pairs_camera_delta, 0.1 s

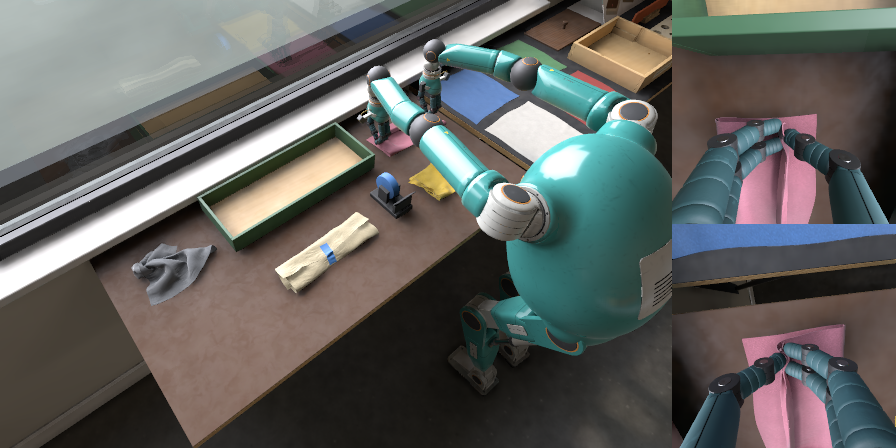R 330 -409 1666, 5 64 77, 57 61 -54, 0, tips 0 -6 144, 12 8 146, -12 8 146. L 144 -298 1588, 6 64 77, -57 -61 55, 0, tips 0 7 144, 12 -10 146, -12 -8 145. Base. Camera 1119, -2 -60 -80

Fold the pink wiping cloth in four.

R: position x=-2 y=-2 z=+2 rotation rx=+0.1 ry=+0.0 rz=+0.0 grip=+7 thumb thumb_x=+0 thumb_y=-8 thumb_z=+2 index index_x=+0 index_y=+5 index_z=+1 middle middle_x=+0 middle_y=+5 middle_z=+1 | L: position x=-1 y=-1 z=-1 rotation rx=+0.0 ry=+0.0 rz=+0.0 grip=+7 thumb thumb_x=+0 thumb_y=+6 thumb_z=+1 index index_x=+0 index_y=-2 index_z=+0 middle middle_x=+0 middle_y=-5 middle_z=+1
